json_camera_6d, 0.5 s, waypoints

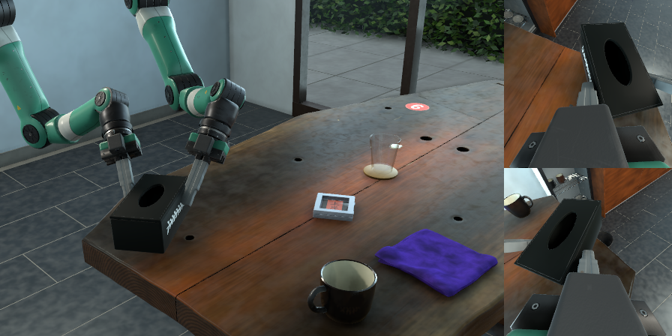R -258 60 1240, 26 86 -44, -96 29 0, 0. L -135 66 1221, -34 91 -23, -93 -29 23, 0. Base. Camera 671, 0 -91 -42
{"right": {"position": [-0.258, 0.060, 1.240], "rotation": [-0.127, -0.419, -0.899, -0.957, 0.289, 0.001], "gripper": 0.000}, "left": {"position": [-0.135, 0.066, 1.221], "rotation": [-0.143, -0.288, -0.947, -0.930, -0.288, 0.228], "gripper": 0.000}, "base": [0.000, 0.000, 0.000]}

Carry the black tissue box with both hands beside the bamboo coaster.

{"right": {"position": [-0.268, 0.042, 1.280], "rotation": [-0.366, -0.460, -0.809, -0.922, 0.298, 0.248], "gripper": 0.000}, "left": {"position": [-0.173, 0.063, 1.225], "rotation": [-0.421, -0.337, -0.842, -0.715, -0.449, 0.537], "gripper": 0.000}, "base": [0.000, 0.000, 0.000]}
